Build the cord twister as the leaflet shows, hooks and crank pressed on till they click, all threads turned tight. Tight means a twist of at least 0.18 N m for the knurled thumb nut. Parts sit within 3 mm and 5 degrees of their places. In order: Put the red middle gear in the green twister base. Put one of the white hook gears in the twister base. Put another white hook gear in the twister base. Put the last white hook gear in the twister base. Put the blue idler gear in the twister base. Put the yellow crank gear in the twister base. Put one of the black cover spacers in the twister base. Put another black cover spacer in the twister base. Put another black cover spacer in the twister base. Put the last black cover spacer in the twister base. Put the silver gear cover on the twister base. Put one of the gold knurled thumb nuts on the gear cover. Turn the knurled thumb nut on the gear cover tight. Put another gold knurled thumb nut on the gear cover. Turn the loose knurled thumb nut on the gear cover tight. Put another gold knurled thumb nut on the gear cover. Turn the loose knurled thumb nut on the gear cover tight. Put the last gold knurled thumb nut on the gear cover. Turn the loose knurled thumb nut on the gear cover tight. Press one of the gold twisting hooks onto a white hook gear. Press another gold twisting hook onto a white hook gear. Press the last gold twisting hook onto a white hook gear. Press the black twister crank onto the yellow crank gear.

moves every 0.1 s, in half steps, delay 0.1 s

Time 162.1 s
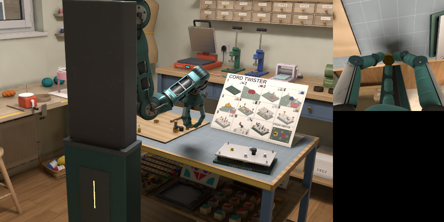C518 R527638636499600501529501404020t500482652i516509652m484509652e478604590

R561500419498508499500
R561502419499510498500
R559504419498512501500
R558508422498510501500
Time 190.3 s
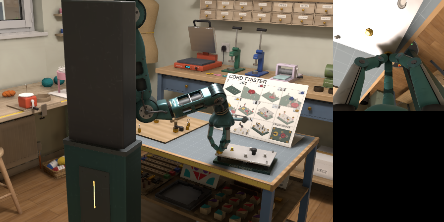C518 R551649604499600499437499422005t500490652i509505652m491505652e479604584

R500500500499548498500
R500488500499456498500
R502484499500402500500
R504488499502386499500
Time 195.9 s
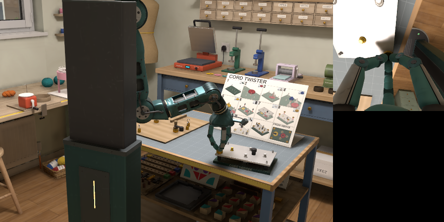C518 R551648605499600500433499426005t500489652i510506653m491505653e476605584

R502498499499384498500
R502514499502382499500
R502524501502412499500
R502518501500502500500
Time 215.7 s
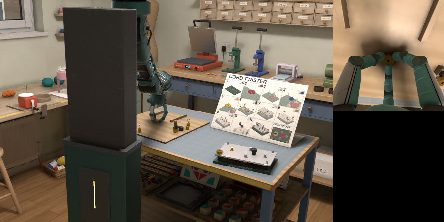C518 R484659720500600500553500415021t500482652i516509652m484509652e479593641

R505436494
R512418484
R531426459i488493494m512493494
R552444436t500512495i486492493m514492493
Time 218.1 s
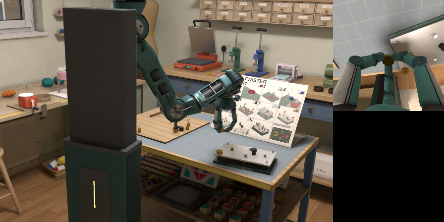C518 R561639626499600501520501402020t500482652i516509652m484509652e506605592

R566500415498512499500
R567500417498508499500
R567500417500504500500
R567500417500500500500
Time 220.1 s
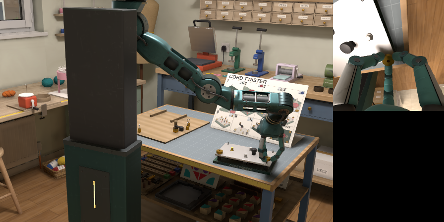C518 R594650584500600500522500402020t500482652i516509652m484509652e533582574

R500510500500508500500
R500506500500544500500i485490492m516489491
R500504500500584500500i485490492m516489491
R498504501500604500500i486490492m516489491
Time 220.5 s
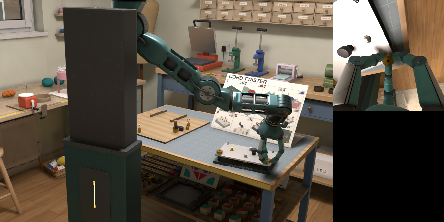C518 R594651584500600500500500400020t500482652i516509652m484509652e528589575

R498504501500608500500i486490492m516489491
R498504501500606500500i485490492m516489491
R498504501500608500500i485490492m516489491
R498504501500608500500i485490492m516489491
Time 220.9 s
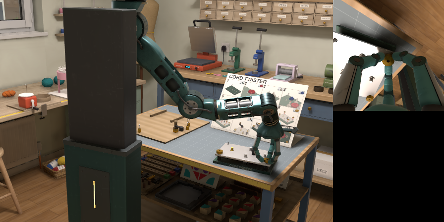C518 R594651584499600500435500424020t500482652i516509652m484509652e518598577

R499504502499600498500i486490492m516489491
R501502502499562498500i485490492m516489491
R501502502499522498500i485490492m516489491
Ri485490492m516489491
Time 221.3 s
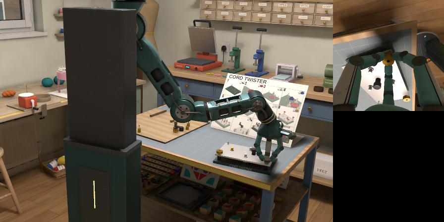C518 R594651584500600500402500481020t500482652i516509652m484509652e512603582

R501502502500502500500i485490492m516489491
Ri485490492m516489491
Ri485490492m515489491
Rt500510496i489492494m512492494
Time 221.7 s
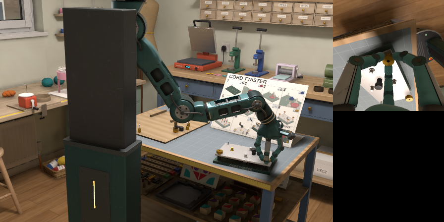C518 R594651584500600500402500482022t500481652i517510653m483510652e511603582

Rt500503498i496497498m504497498
Rt500499500i501500500m499500500
Rt500499500
Rt500498500i501501500m499501500
Rt500498500i501501500m498501500
R500502500t500496500i503502500m496502500
Ri503502499m497502500
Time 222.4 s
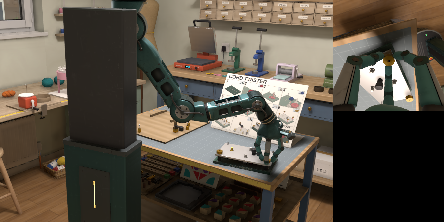C518 R594652584500600500402500482027t500479652i519511653m481511653e511603582

Ri502501499m498501500
hold
R500498500
R500488500
R500476500
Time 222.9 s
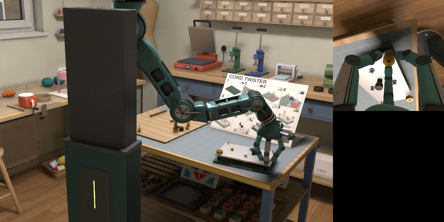C518 R594652584500600500402500482032t500476652i521512652m479512653e512603582

R500474500
R500476500
R500486500
hold
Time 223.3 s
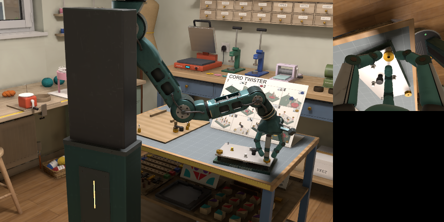C518 R594646584500600500402501482032t500476652i521512652m479512653e512602582

hold
R500500500501462502500t500503500i499499501m503498500
R500500500501424502500t500509500i494496501m508496500
R502500499500412500500t500512500i490494500m511494500
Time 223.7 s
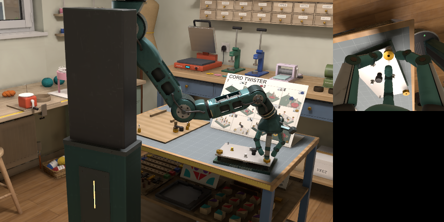C518 R594646584499600500407499463030t500478653i521512653m480511653e514601580

R500502500500412500500t500508500m507496500
R502502499500412500500t500504498i494496497m506496497
R502502499502412499500t500502500i498499500m503499500
R500500500502412499500t500502499i498499499m503498499
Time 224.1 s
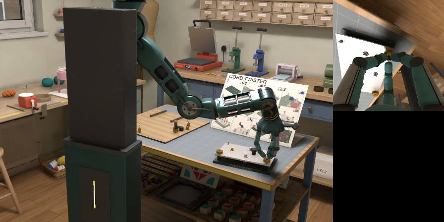C518 R594647584499600500450499413008t500488652i511506651m489506652e522595576

R500500500500418500500t500506498i493496497m507496497
R500500500500450500500t500501500i499500500m501500500
Rt500501500i499499500m502499499
R500500500500498500500m502499499
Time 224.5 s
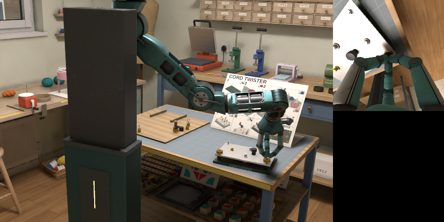C518 R594647584500600500494500400001t500491651i508505650m493504651e528589575

Rt500499500i501500500m500500501
Rt500504498i495497497m505497497
Rt500509495i489494493m511494493
R500502500t500510495i488493493m513493492
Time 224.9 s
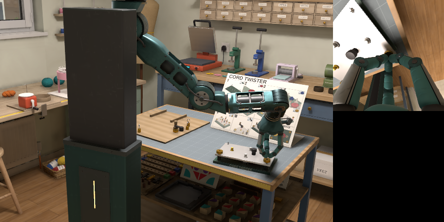C518 R594647584500600500495500400000t500492651i507504650m494504651e528588574

R499510498t500503499i496498498m505497497
R499518498500508500500t500499501i501500501m501500500
R499516498500550500500
R499510498498594501500t500497502i502501502m497502502
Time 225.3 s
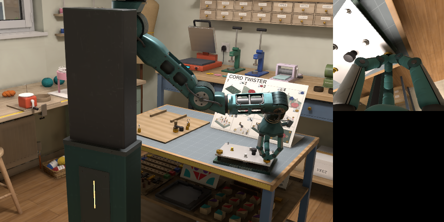C518 R594649584500600500480500402000t500492651i508505651m493504651e526591575

R498510499498614501500t500497502
R498512501500620500500t500497502
R498510501500620500500t500497502
R501506502500602500500t500496502
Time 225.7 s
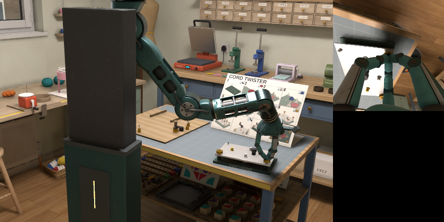C518 R594649584500600500412500452002t500491651i508505652m492504652e514601579

R501494502500520500500t500496502i502501501m497502501
R500484500498432501500t500496502i502501501
R501484498500392500500t500499501i501500501
R502494499502384499500t500501499m501500500
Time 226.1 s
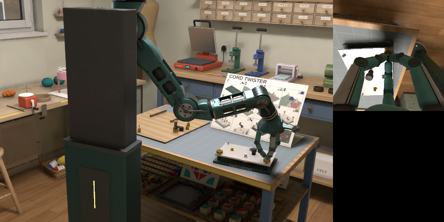C518 R594647584499600499421499439007t500487653i510506652m490506653e515601579

R502512499500382500500i499500500
R500524500500398500500
R501518502502480499500t500501500
R500514500500570500500
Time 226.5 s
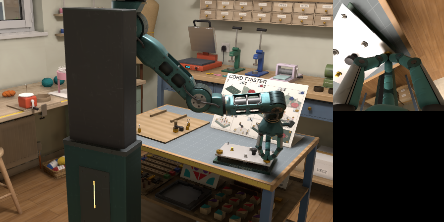C518 R594648583500600500478500402005t500489652i509505652m490506652e525591575

R498514501500612500500
R498514501500620500500
R498512501500620500500
R501508502500604500500
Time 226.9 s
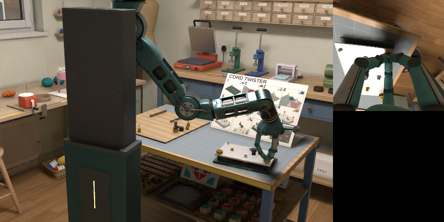C518 R594648583500600500418500442004t500490652i509505652m491505652e517599578

R501496502500522500500
R500484500500434500500t500499501
R501484498499392498500
R501494498499382498500
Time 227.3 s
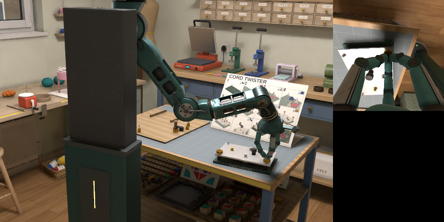C518 R594647584499600500428499430005t500489653i509505653m491505652e517599578

R502512499500382500500
R502522501502400499500t500500499
R502518501502482499500
R499514498500570500500t500499500
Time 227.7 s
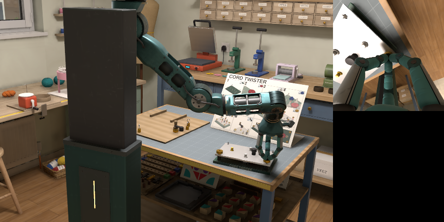C518 R595648584500600500478500402004t500490652i509505652m491505652e526591575

R498514499498610501500
R498512501498620501500
R498512501500622500500t500499501i502501501
R499506502499604498500m499501501
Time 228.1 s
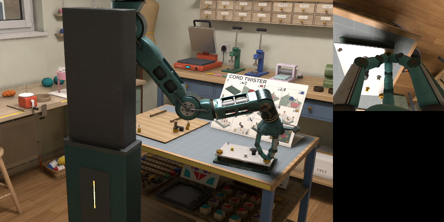C518 R594649584499600500412499452003t500490652i508505652m491505652e515601579

R501494502499522498500
R500484500500434500500
R501484498499392498500
R501494498499382498500
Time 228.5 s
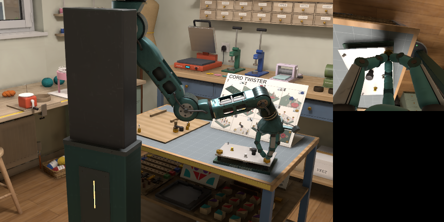C518 R594646584499600500428499430006t500489653i510506653m491505653e517599578

R502512499500382500500i499500500
R502524501502400499500
R502520501502482499500
R499514498500570500500
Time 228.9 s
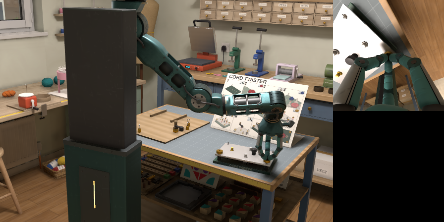C518 R594648584500600500478500402005t500489652i509505652m490506653e525591575

R498514499498610501500m501500500
R498514501498620501500
R500512500500622500500
R500508500499604498500i501501500
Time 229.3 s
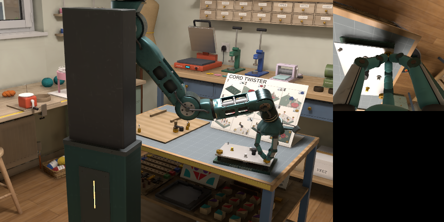C518 R594648584499600500412499452004t500489652i509505652m491505652e515601579

R500496500499522498500
R500484500500434500500
R501484498500392500500
R501494498499384498500
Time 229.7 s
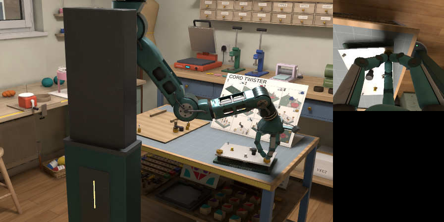C518 R594646584499600500428499430005t500489653i510506652m491505653e517599578

R502512499501382498500
R502524501502398499500
R502518501500482500500
R500514500500570500500
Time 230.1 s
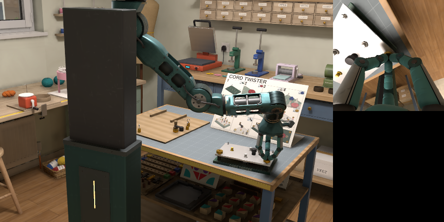C518 R594648584500600500478500402005t500490652i510506652m491505652e525591575

R498514501500610500500
R498514501498620501500i499500500
R500512500498620501500
R500508500499606498500
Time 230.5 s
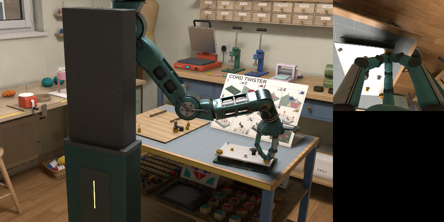C518 R594649584499600500413499451004t500490652i510506652m491505652e515601579

R500496500499528498500
R500484500500438500500m499501501
R501484498500394500500m499500500
R501494498499384498500
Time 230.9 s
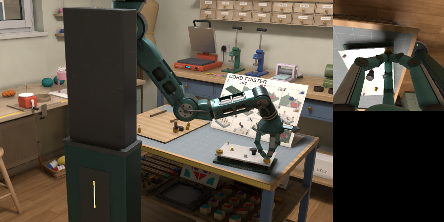C518 R594647584499600500427499432005t500489653i509505652m491505653e517599578

R502510499501382498500
R502522501502388499500
R502518501502428499500
R500510500500472500500
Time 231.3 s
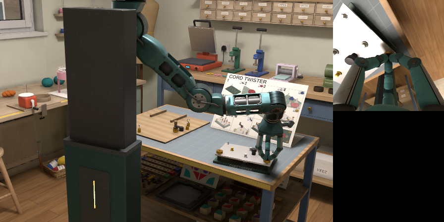C518 R595649584500600501493501400004t500490652i509505652m490506652e528588574

hold
Ri501500501
R498510501498508501500
R499512498498546501500
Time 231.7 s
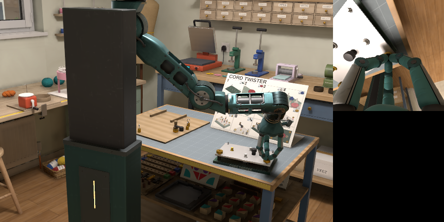C518 R595649584500600500494500400004t500490652i509505652m490505652e528588574

R499514498498592501500m500500501
R498514499498616501500t500498501
R498514501500620500500i502501501
R498512501500618500500t500498501
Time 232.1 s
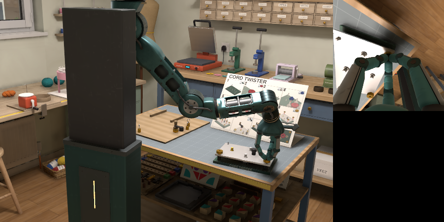C518 R594649584500600500435500424004t500490652i508505652m491505652e520596576

R498510501500610500500
R501500502499538498500
R501486502499446498500t500498501i502501501
R500484500500396500500
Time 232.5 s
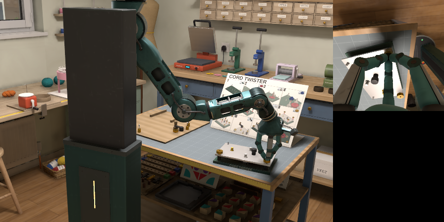C518 R594648584499600500413499451006t500488653i510506653m491505653e514601579

R501492498500384500500t500501500i500500499
R503508497499382498500
R502522499501390498500t500501499
R501522502502462499500
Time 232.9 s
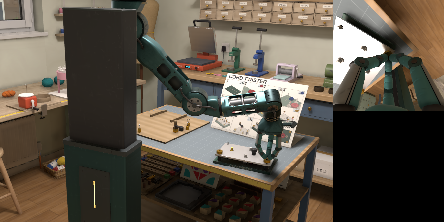C518 R594648584500600500481500402005t500490653i510506652m491505653e526591575

R500514500500556500500
R500514500498606501500
R500514500500620500500m499500500
R501512502500620500500t500500501
